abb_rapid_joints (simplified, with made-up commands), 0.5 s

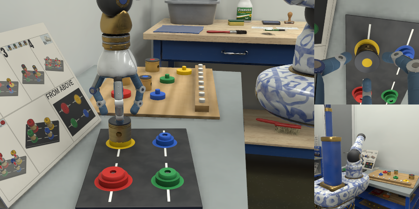R joints -25 57 22 61 -21 66 -122, 552 348 89, 0 -1 -100, -98 21 0, 61, tips 0 -38 146, 33 20 147, -33 20 147. Torso joints 579. Base. Camera 314 1125 399, 18 -92 -34, -98 -19 0
MoveAbsJ [-24.7,57.0,21.9,61.1,-20.7,65.8,-121.7], v10, fine, tool0;
g_MoveTo 61.2;
Set_thumb [0.0,-38.2,146.4];
Set_index [33.3,20.1,146.8];
Set_middle [-33.3,19.8,146.7];
Set_torso [579.3];
Set_base [0.0,0.0,0.0];

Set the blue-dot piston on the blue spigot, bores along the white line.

MoveAbsJ [-19.8,45.7,18.4,68.3,-14.4,68.6,-103.4], v200, fine, tool0;
g_MoveTo 63.0;
Set_thumb [0.0,-39.6,146.4];
Set_index [34.2,20.5,146.8];
Set_middle [-34.4,20.3,146.6];
Set_base [0.0,0.1,0.0];
